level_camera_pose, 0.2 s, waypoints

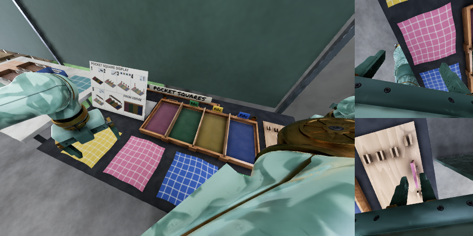R 639 492 332, 6 99 15, 94 0 -35, 24. L -261 356 201, 0 100 0, 82 0 58, 110. Base. Head -35 48. Camera 1388, 0 74 67, 100 0 0
R660623333506599515594500465024 L435589300500600500582500558110 B500500500 E500500

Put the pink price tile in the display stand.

R660627334
